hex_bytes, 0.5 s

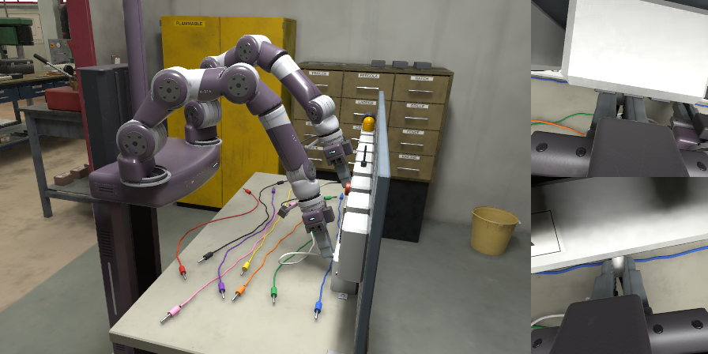R 178 536 890, 35 91 -24, -28 -14 -95, 13. L 245 393 1038, 40 91 -11, -27 0 -96, 13. Base. Camera 591, 1 35 94, 100 -2 0

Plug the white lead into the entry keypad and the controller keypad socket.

7EF8017F98057F57FFB798168018098068017F9B7A8027FF7FF
